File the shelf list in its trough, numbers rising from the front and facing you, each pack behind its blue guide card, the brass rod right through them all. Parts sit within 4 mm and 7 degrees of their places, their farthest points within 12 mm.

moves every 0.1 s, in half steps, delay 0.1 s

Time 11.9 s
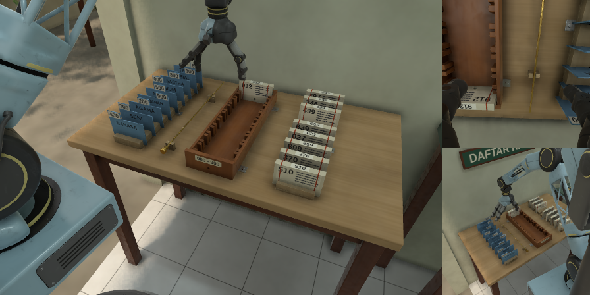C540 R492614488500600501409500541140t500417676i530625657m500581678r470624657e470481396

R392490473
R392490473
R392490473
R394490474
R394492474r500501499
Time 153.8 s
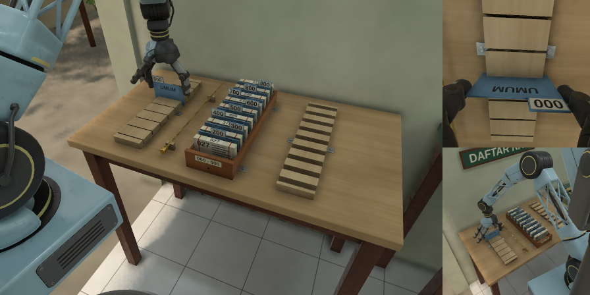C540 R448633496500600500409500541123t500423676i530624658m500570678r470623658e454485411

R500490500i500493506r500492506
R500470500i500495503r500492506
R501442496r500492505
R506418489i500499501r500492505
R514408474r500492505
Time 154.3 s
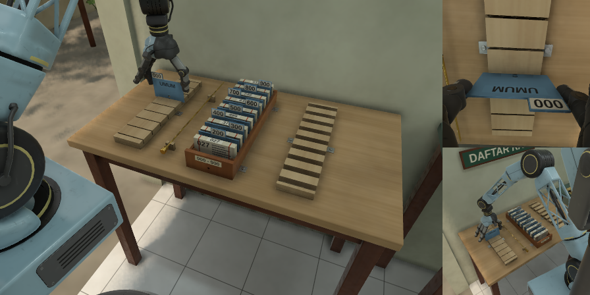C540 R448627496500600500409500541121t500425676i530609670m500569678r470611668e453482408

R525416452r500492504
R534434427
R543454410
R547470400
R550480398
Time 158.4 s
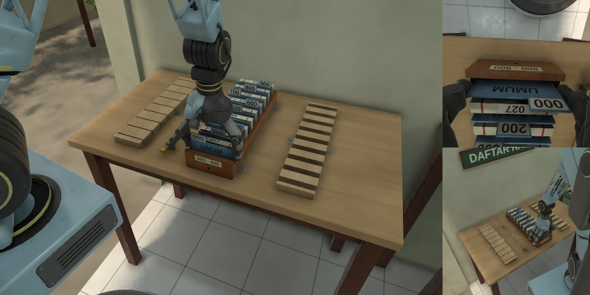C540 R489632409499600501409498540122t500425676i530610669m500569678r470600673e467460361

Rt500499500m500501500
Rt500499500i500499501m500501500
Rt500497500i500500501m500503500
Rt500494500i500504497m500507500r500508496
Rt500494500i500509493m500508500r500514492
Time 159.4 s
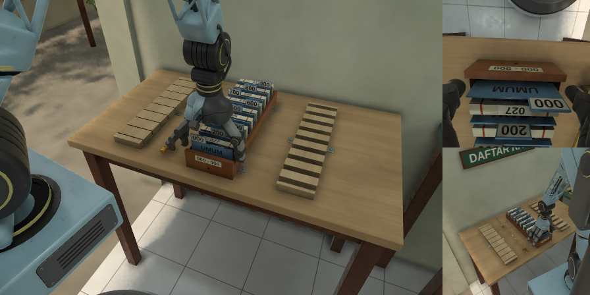C540 R489633409499600501409499540148t500413676i530610668m500584678r470606670e467460362

Rt500497500
hold
Rr500498501
hold
R500490500t500502500i500496500m500497500r500496500
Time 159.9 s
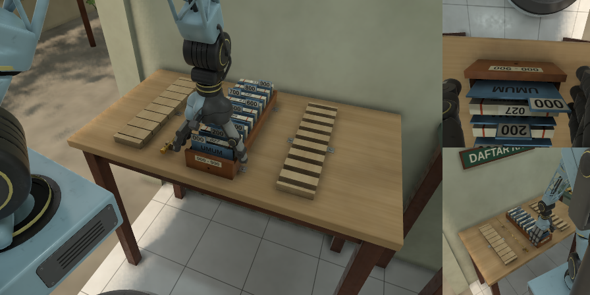C540 R489633409499600501409499540152t500408676i530592678m500591678r470591678e467460362

R500470500501500499500t500504500i500494500m500495500r500495500
R500444500504500499500t500507500i500492500m500493500r500493500
R499416501506500497500t500509500i500492500m500492500r500492500
R495408514506500497500t500510500i500491500m500490500r500490500
R488418541506500497500t500509499i500490499m500490499r500490499
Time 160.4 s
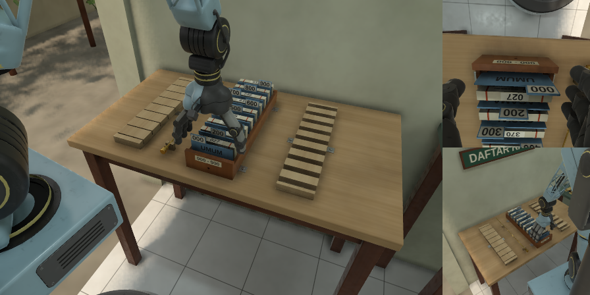C540 R490622409500600503409499541144t500415677i530582679m500582679r470582679e460455354

R481442571506500497500t500507499i500490499m500489499r500490499
R476468596508500497500t500506499i500490499m500490499r500490499
R470488608508500497500t500506500i500490500m500490500r500489500
R470498614508500497500t500507500i500489500m500489500r500489500
R469500615507500496500t500508500i500489501m500489501r500488501
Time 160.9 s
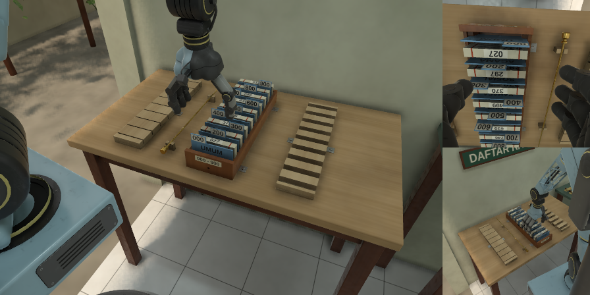C540 R485609425503600508409499541119t500425676i530568678m500567678r470568678e451452354

R469500615508500497500t500509499i500489500m500488500r500489500
R469502612510498496500t500510500i500489500m500488500r500488500
R472508609510500496500t500510500i500489500m500488500r500488500
R473524602510500496500t500510500i500488500m500489500r500488500
R477550584508500497500t500510500i500488500m500489500r500488500
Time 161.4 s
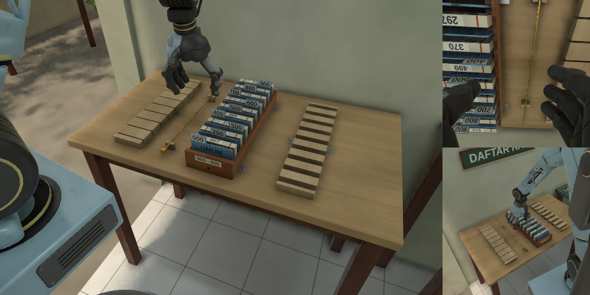C540 R477610456506599515409500540087t500438676i530550678m500548678r470548678e453457369

R485572558508500497500t500510500i500488500m500488500r500488500
R492582528507500496500t500510500i500488500m500488500r500488500
R496576510507500496500t500511500i500488500m500488500r500488500
R500560500t500512500i500488500m500488500r500489500
R503536497504500499500t500512500i500488500m500488500r500489500
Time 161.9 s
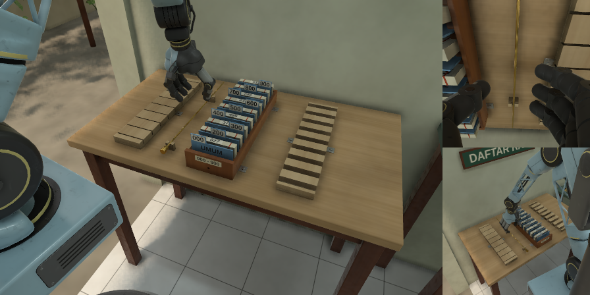C540 R473626470509597520409500541056t500452676i530532678m500531678r470531678e454466387

R500516497t500512500i500494500m500495500r500495500
Rt500512500i500494500m500495500r500495500
Rt500512500i500496500m500497500r500496500
Rt500512500m500497500r500497500
Rt500502500
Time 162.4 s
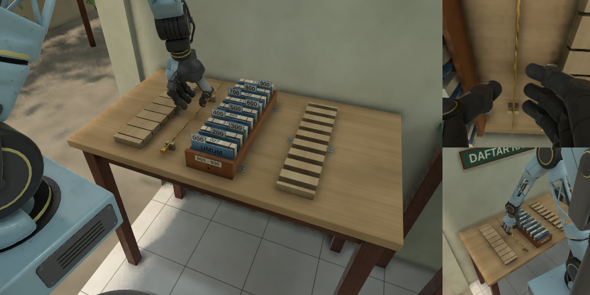C540 R473631470510597522409500541028t500469676i530520678m500520678r470520678e453468391

Rt500503498i500497499m500497499r500497499
R500504500t500505498i500496499m500496499r500496499
R501512499t500503500i500501500m500499500r500500501
R500522497t500503501i500502500m500501500r500502500
R499530499t500502501
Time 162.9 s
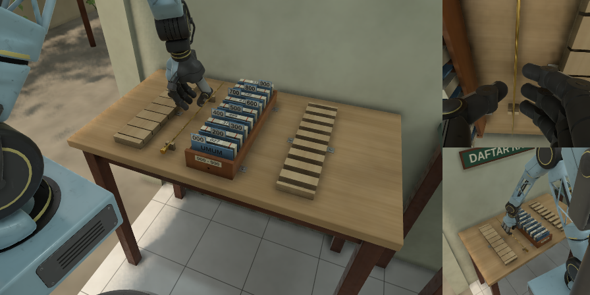C540 R473632470510597522409500541017t500476675i530516678m500517677r470516678e453469391

R499534499t500500501i500499500m500501500r500500499
R500534500t500503499i500497500m500498500r500498500
R500530500t500502500i500500501m500501500r500500501
R500528500t500503499i500500499m500499500r500500501
R500522500t500501500i500502500m500501500r500501500
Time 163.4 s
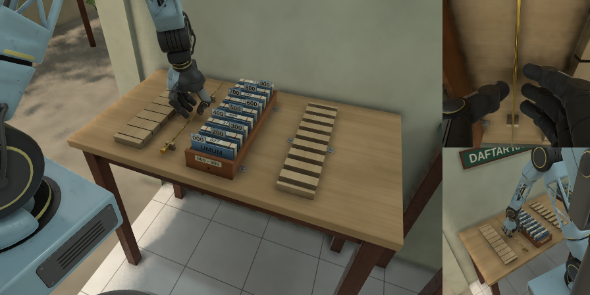C540 R473640469510597522409500541015t500478675i530517678m500517678r470517678e454473397

R500518500i500501500
R501512499
hold
hold
hold
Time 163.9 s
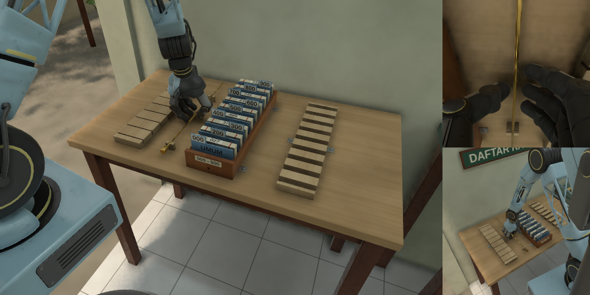C540 R473644469510597522409500541015t500479675i530518678m500518678r470518678e454475400

R500498500
R500496500i500499500m500499500r500499500
Rt500504500i500495500m500496500r500495500
hold
Ri500495500m500496500r500495500
Rt500504500i500495500m500496500r500495500
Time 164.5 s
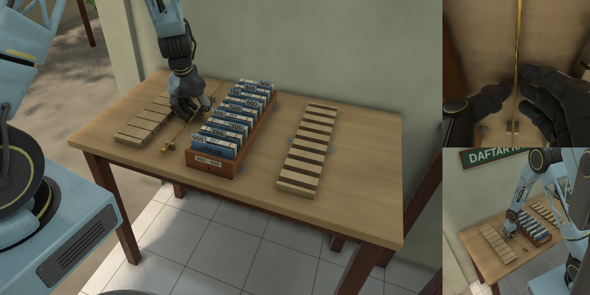C540 R473643469510597522409500541009t500482675i530514678m500515678r470514678e453475400

Rt500504500i500495500m500496500r500495500
Ri500495500m500496500r500495500
Rt500499500i500496500m500496500r500496500
Ri500497500m500499500r500497500
Rt500503499i500499499r500499499
Rt500507497i500498498m500499499r500498498
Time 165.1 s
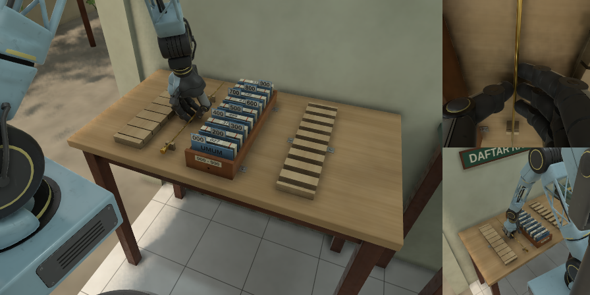C540 R473643469510597522409500541003t500484676i530508678m500510678r470508678e453475400

Rt500510496i500497498m500497498
Rt500508497r500498499
hold
R500496500m500496499
R500486500
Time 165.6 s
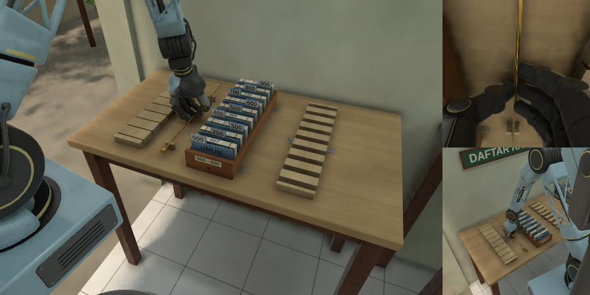C540 R473643469510597522409500541001t500486675i530508677m500511677r470508677e453475400

R500472500
R499456499
R500448500
R500450500
R500462500
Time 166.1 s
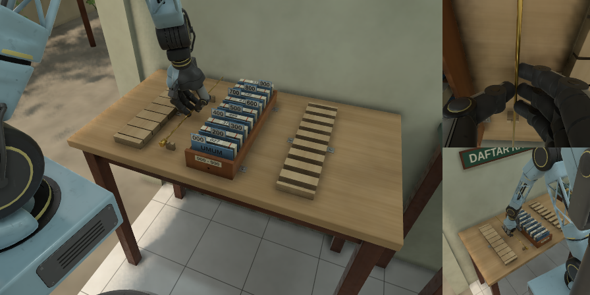C540 R473637469510597522409500541001t500487675i530508677m500511678r470508677e453471394

R500480500
hold
Rm500495498
hold
hold
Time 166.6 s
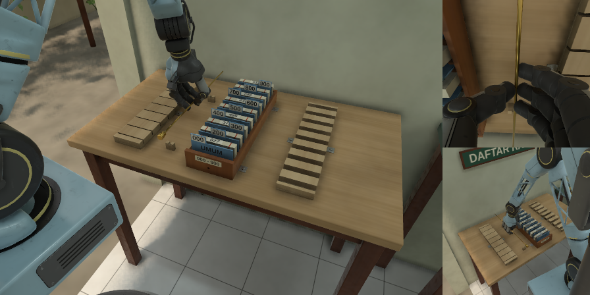C540 R473631469510597522409500541001t500487675i530508677m500511678r470508677e453468390

B497500500
B490500500
B479500500
B468500500
B457500500
B448500500
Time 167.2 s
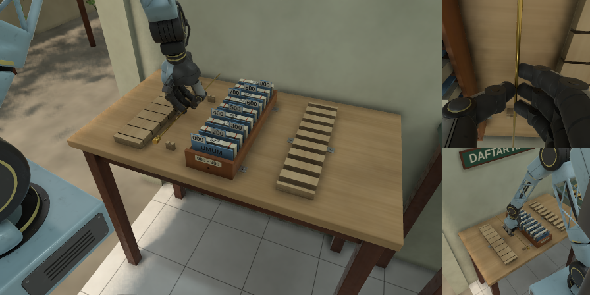C540 R469631463510597522409500541001t500487675i530508677m500511678r470508677e449468384

B440500500
B435500500
Rm500494497 B430500500
B428500501
B428500501
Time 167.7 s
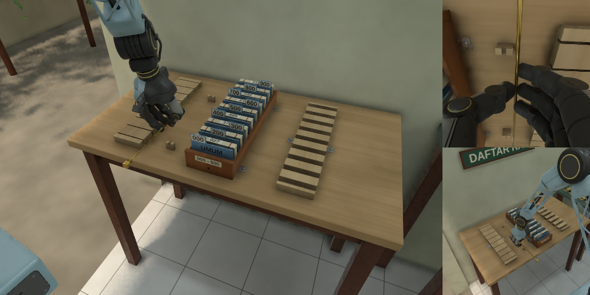C540 R453631437510597522409500541000t500487675i530508677m500511678r470508677e434468358

B430500501
B434500500
B440500500
B447500500
B456500500
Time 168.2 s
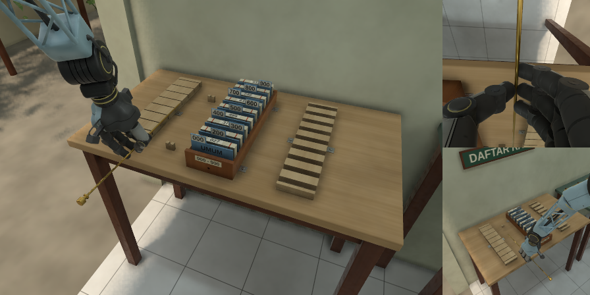C540 R435631408510597522409500541000t500487675i530508677m500511678r470508677e415468329

B466500500
B478500500
B489500500
hold
hold
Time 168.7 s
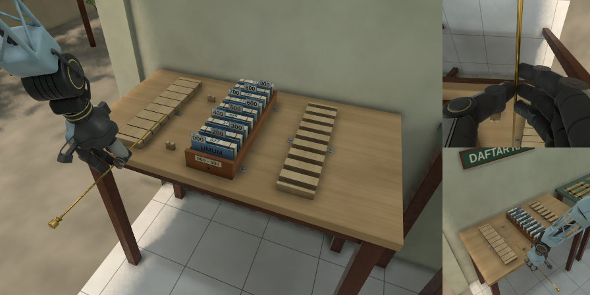C540 R427631395510597523409500541000t500487675i530508677m500511678r470508677e407468316

hold
hold
R500500486
R501500470
R504500448
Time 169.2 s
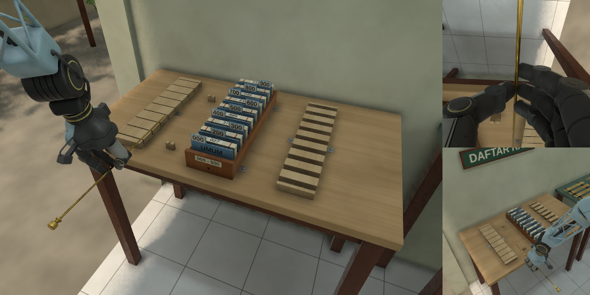C540 R427631393510597522409500541000t500487675i530508677m500511678r470508677e407468316

R506502431
R508504415
R508502407
R509502399
R512504399
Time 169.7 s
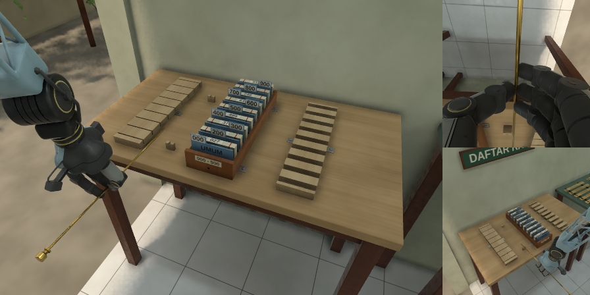C540 R429632374510597523409500541000t500487675i530508677m500511678r470508677e407463308

R522506404m500494497r500499500
R536506409
R552506419
R562506429499502501500
R574506441e552506456
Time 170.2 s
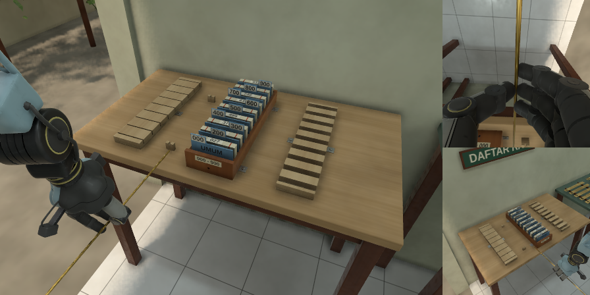C540 R437633351510597523409500540000t500487675i530508677m500511677r470508677e411459296

R580508450e553510460
R582508460e553512460
R573506465e550514460
R549502478499500499500e534510471
R531500486e521506481
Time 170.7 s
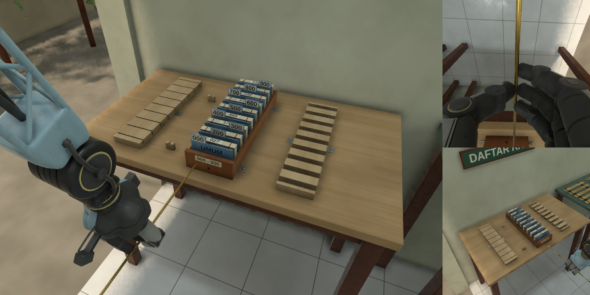C540 R455635341509597522409499541000t500487675i530508677m500510677r470508677e425462285

R517502491e510502493
Re501500499
hold
R499498501
hold
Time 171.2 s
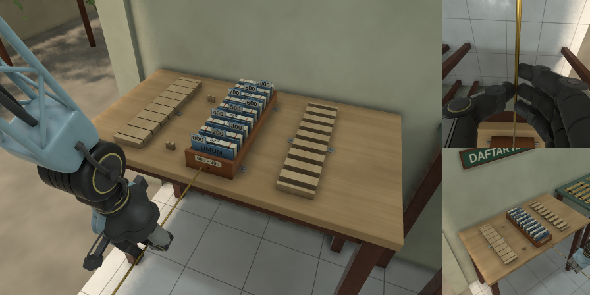C540 R458635339510597522409500541000t500487675i530508677m500510677r470508677e428463283

R500502500
R501512501
R503522503501500499500
R503528506
R504528510503500500500
R507528513
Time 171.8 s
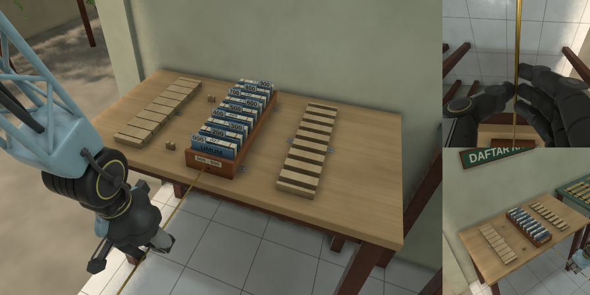C540 R459639340511597523409500541000t500487675i530508677m500510677r470508677e429465287

R509522514501502499500
R504514516
R502504513
hold
hold
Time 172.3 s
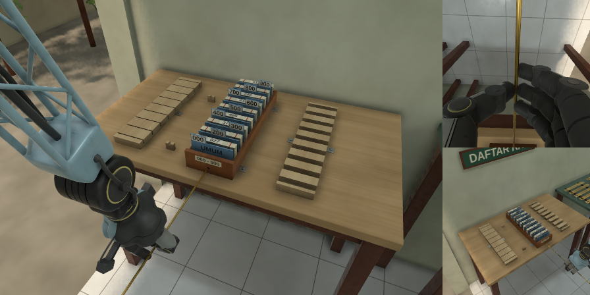C540 R460644344511597524409500542000t500487675i530508677m500511677r470508678e432469293

hold
hold
R501500501
R504500504
R506500508
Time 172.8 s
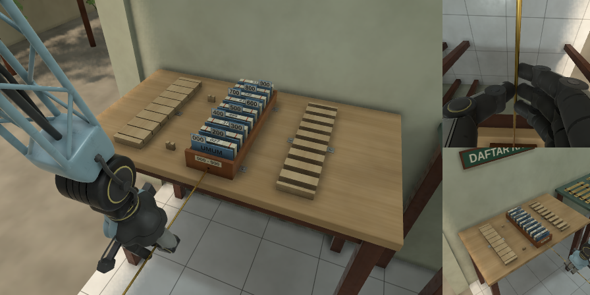C540 R461644344511597524409500542000t500487675i530508677m500511677r470508678e432469293

R506500511
R506498514
R506498514
R504500513
R504500510
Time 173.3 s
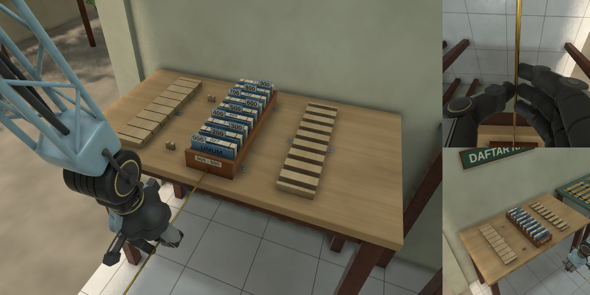C540 R462644347511597524409500542000t500487675i530508677m500511677r470508678e432470294

hold
hold
hold
R504500513
R512500525
